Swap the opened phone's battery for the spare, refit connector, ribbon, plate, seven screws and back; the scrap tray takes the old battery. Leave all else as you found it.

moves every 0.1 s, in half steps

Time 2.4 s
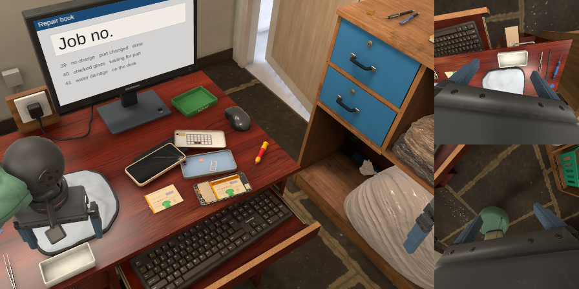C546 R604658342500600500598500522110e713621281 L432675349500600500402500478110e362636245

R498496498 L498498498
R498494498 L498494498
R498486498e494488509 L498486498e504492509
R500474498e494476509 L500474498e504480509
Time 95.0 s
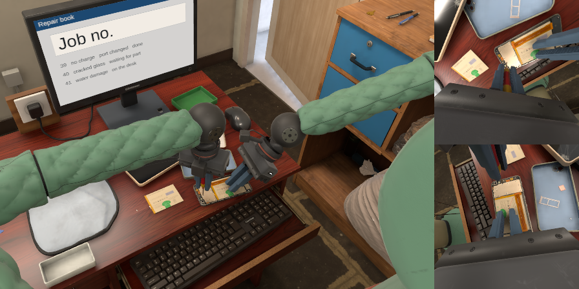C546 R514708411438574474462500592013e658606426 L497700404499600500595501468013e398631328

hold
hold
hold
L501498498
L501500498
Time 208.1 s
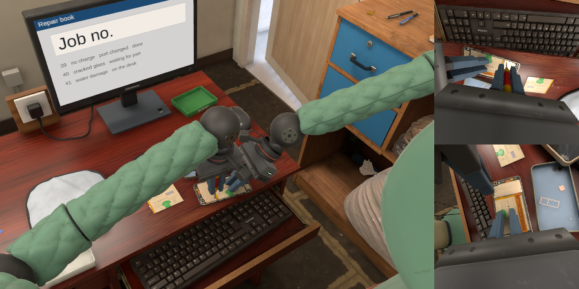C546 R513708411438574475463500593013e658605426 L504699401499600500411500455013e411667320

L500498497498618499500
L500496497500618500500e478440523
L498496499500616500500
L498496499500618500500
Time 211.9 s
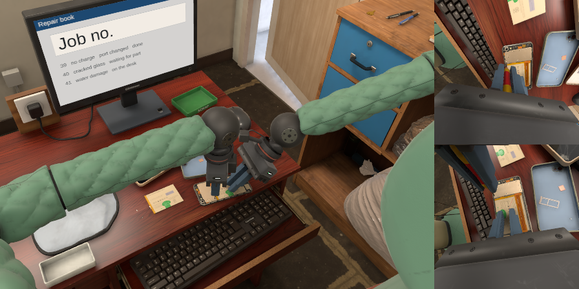C546 R513708411438574475463500593013e658605426 L504700401500600500490500600013e402644327

L500504497500382500500e515552486
L500504497501382498500
L500504497501380498500
L500504497501380498500e522556484
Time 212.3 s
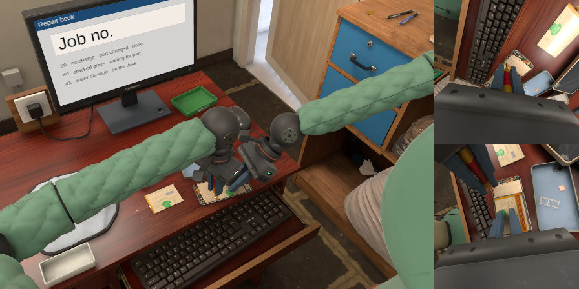C546 R513708411438574475463500593013e658605426 L504700401499600500425499566013e405654324

L500504497500380497500
L500504497498382499500
L500504497500380500500
L500504497500382500500
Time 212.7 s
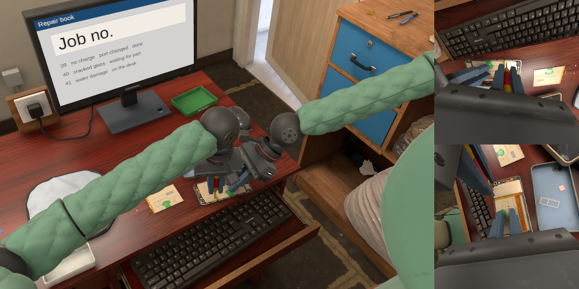C546 R513708411438574475463500593013e658606426 L504700401500600500403500475013e411666320

L500504497500382500500e537562479
L500504497500380500500
L500504497500380500500
L500500497500412500500e530542489
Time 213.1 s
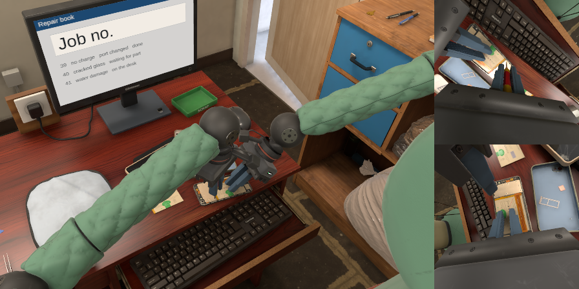C546 R513708411438574475463500593013e658605427 L504700401500600500456500410013e419679316

L500494497500462500500e502500504
L500494497498512499500e473460516
L500494497500550500500
L498494499501570498500e470452516
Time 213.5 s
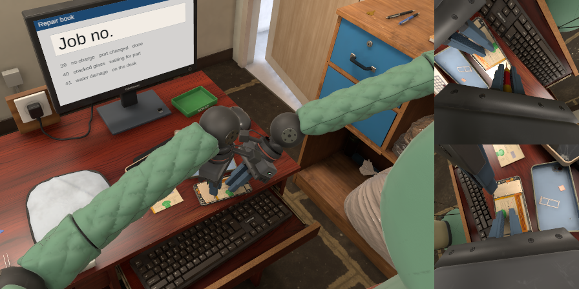C546 R513708411438574475463500593013e658605426 L504700401499600500455500411013e415674318

L500496497501586498500
L497496497500602500500
L498498499500614500500
L500496497498616499500e476442522
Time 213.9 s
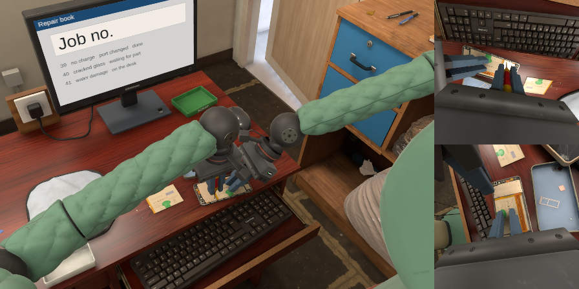C546 R513708411438574475463500593013e658605426 L504699401500600500412500452013e409664321

L500496497500618500500
L498496499500618500500
L500498497500616500500
L498496499500616500500
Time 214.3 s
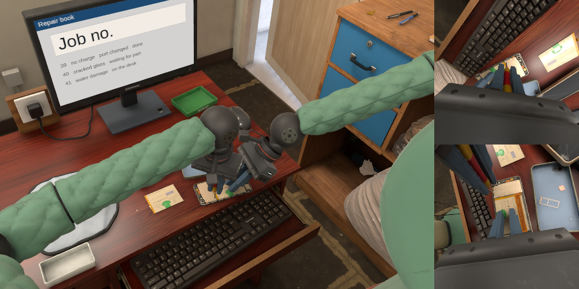C546 R513708411438574475463500593013e658605426 L504699401500600500411500545013e405652324

L498496499500620500500e486446519
L500498497500620500500
L500498497500618500500
L500498497500618500500
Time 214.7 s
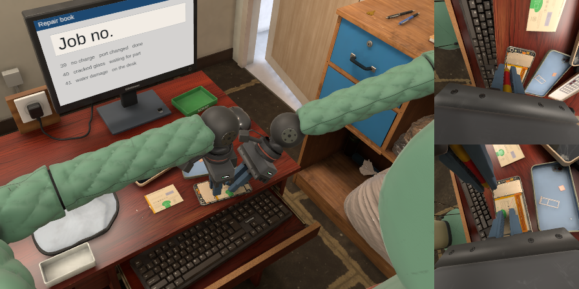C546 R513708411438574475463500593013e658605426 L504699401500600500466500594013e402642328

L498496499501618498500
L498496499501616498500
L498496499500614500500e498456517
L501496498500614500500
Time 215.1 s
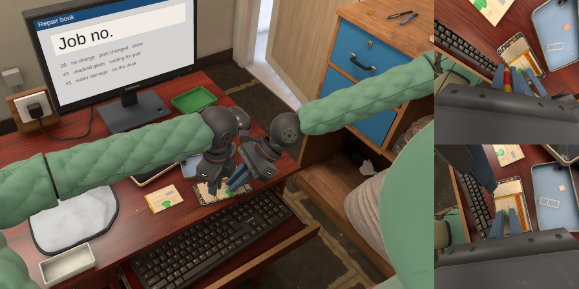C546 R513708411438574475463500593013e658605426 L504699401500600500557500582013e400633330

L501498498500614500500
L500498497501612498500
L500496497501610498500
L498496499503610500500
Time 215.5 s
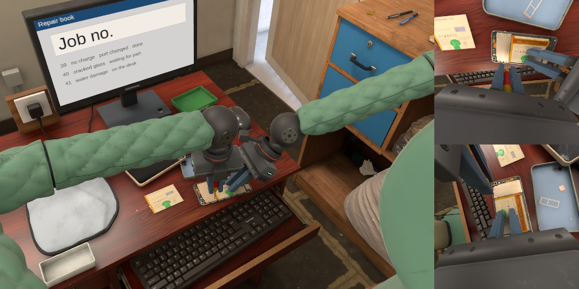C546 R513708411438574475463500593013e658605426 L504699401501600500599499514013e400625332

L498498499502598501500e507474514
L500500497500560500500
L501500498500520500500
L500500497
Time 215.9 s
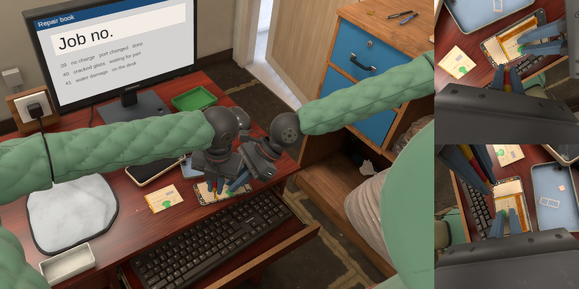C546 R513708411438574475462500593013e658605426 L504700401501600500595499469013e400621334

L500500497
hold
L500500497499500502500
hold
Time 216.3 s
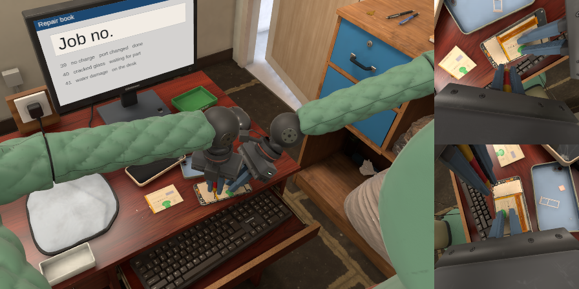C546 R513708411438574475462500593013e658605426 L504700401500600500595500468013e400621334

hold
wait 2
L500498497501500498500
L500496497
hold
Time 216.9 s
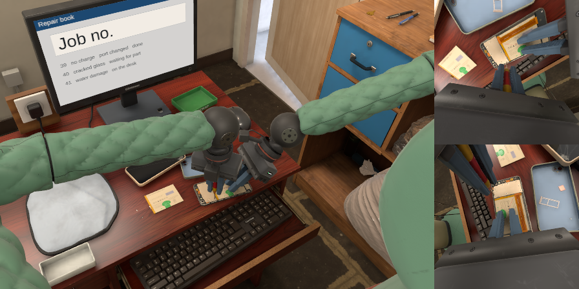C546 R513708411438574475462500593013e658605426 L504700401500600500595500468013e400621334

hold
L501498498
hold
L498500499
L498500499
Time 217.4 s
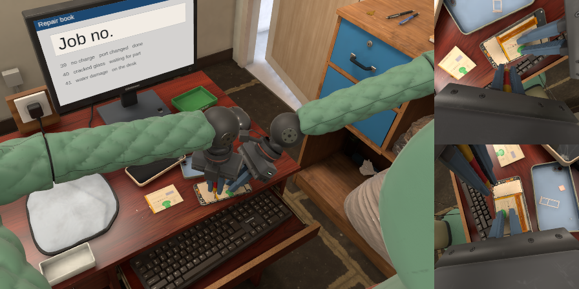C546 R513708411438574475463500593013e658605426 L504700401500600500595500468013e400622334

hold
L500500497499500502500
hold
hold
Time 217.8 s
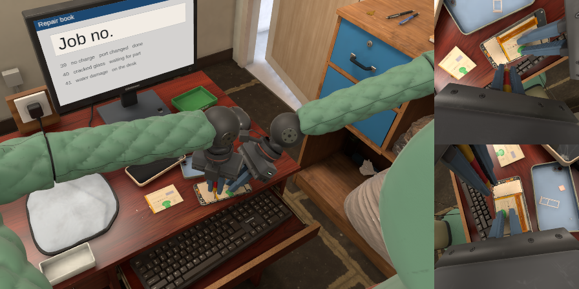C546 R513708411438574475462500593013e658605426 L504700402500600500595500468013e401621334

hold
L500502497500454500500
L500504497500408500500
L500504497500388500500e504538493
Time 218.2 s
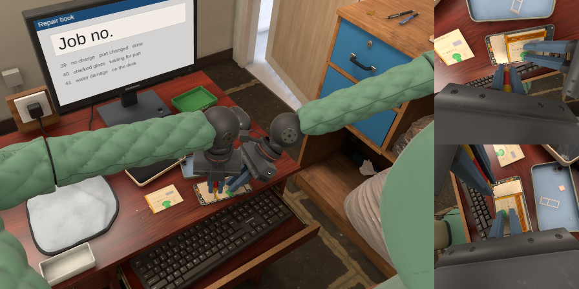C546 R513708411438574475463500593013e658605426 L504700402500600500600500499013e401624333

L498504496501386498500
L498504496500388500500
L500504497500386500500
L500504497500386500500e508544491
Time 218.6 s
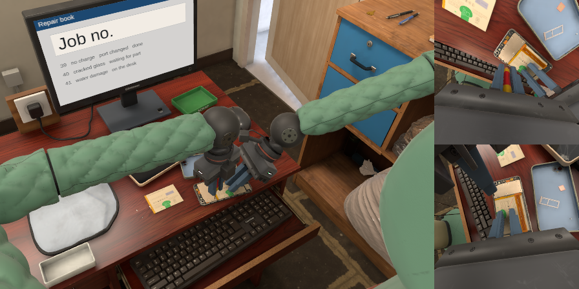C546 R513708411438574475462500593013e658605426 L504700402499600500562500579013e401632331

L500504497500384500500
L500504497500384497500
L500504497501380498500
L498504496500382500500e510546488
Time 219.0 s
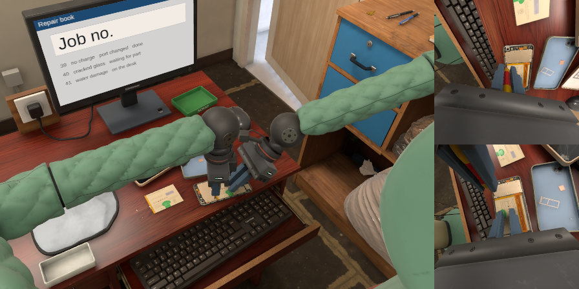C546 R513708411438574475463500593013e658605426 L504700401499600501482499598013e402641328

L500504497498380499500
L500504497498378499500
L500504497500382500500
L500504497501382498500
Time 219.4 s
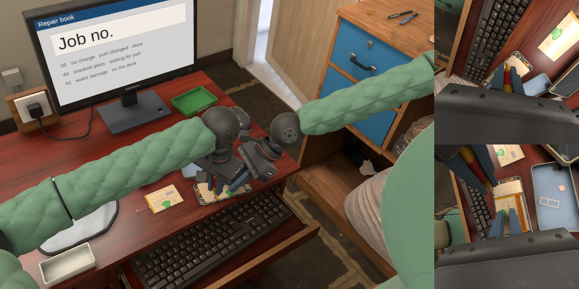C546 R513708411438574475463500593013e658605426 L504700401499600500414500550013e404650325

L500504497501380498500e520556483
L500504497500380500500
L500504497500380500500
L500504497501380498500
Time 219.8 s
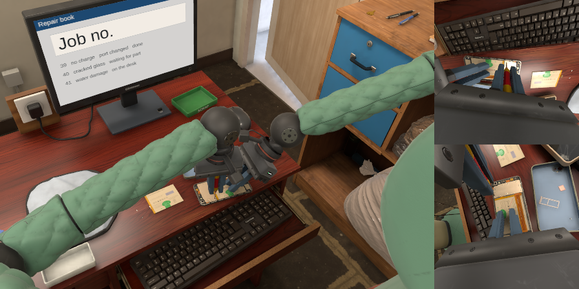C546 R513708411438574475463500593013e658605426 L504700401499600500406499467013e409662322

L500504497501382498500
L500504497498380499500e537562482
L500504497498382499500
L500502497500410500500e529540488
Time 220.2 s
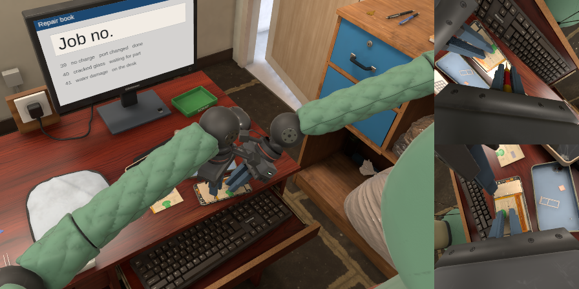C546 R513708411438574475463500593013e658605426 L504700401500600500462500407013e416675317

L500496497500456500500e507506501
L500494497500508500500e478462516
L498494499500548500500e469446521
L498494499500568500500
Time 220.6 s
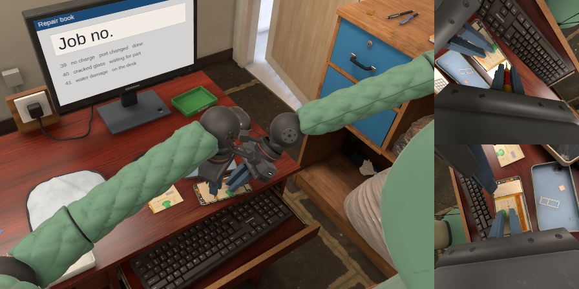C546 R513708411438574475462500593013e658605426 L504700401499600500450500413013e413670319

L500496497498584499500
L500496497498602499500
L498496499501612498500e475444520
L500496497501616498500
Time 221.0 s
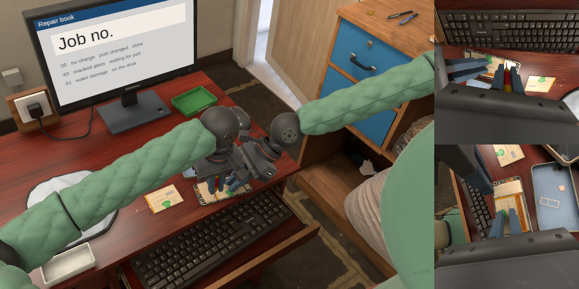C546 R513708411438574475462500593013e658605426 L504699401500600500404500470013e408660322

L498496496500618500500
L497498497500618500500
L498498499500618500500e487448518
L498496499500618500500
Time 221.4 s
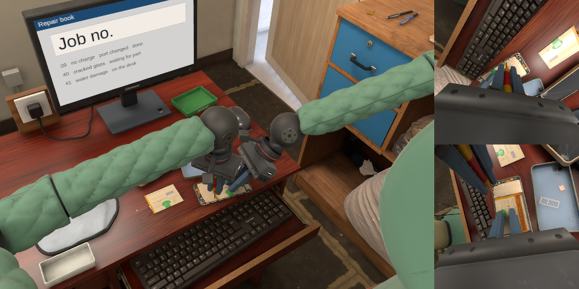C546 R513708411438574475463500593013e658605426 L504699401500600500415500553013e403648326

L500496497500614500500
L500498497500608500500
L500498500500608500500e498476511
L500496500500612500500
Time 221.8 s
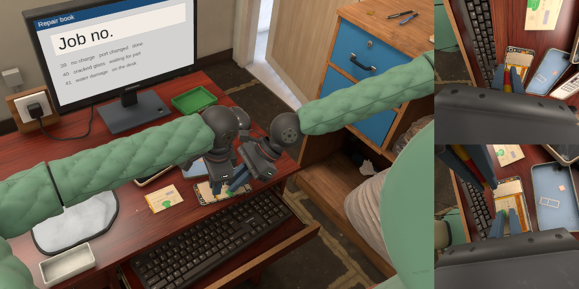C546 R513708411438574475462500593013e658605426 L504699401500600500469500595013e402640328

L500498497501616498500
L500496497501614498500
L498498499500614500500
L500496500500610500500
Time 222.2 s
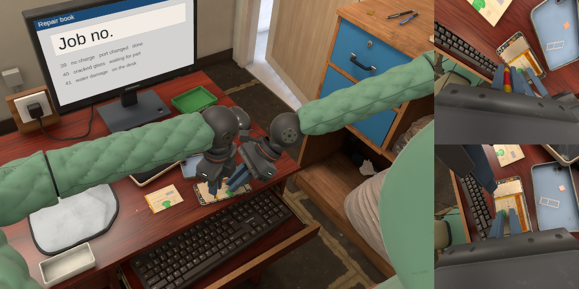C546 R513708411438574475462500593013e658605426 L504699401500600500559500581013e400633330

L500496497501614498500
L500496497501612498500
L500498497502612501500
L498498499502612501500e505468515
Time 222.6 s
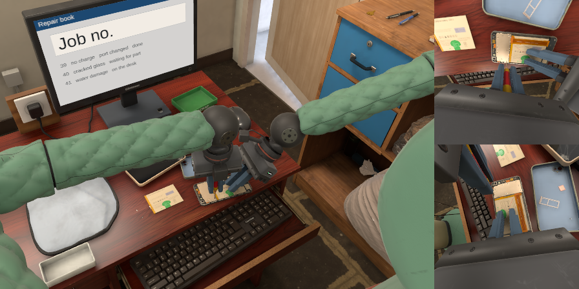C546 R513708411438574475463500593013e658605426 L504699401500600500599500512013e400626332

L498498499501610498500
L500498497500574500500
L500500497500532500500
hold
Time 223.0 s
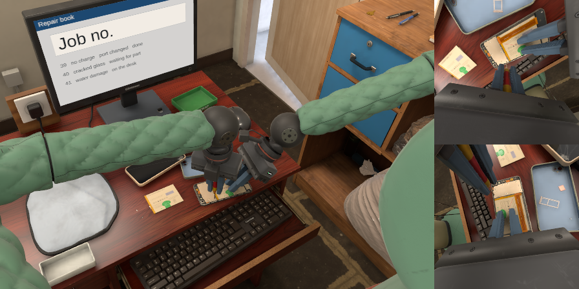C546 R513708411438574475462500593013e658605426 L504700401500600500595500468013e400621334

L500500497500500500500
L500500497
L501500498
hold
hold
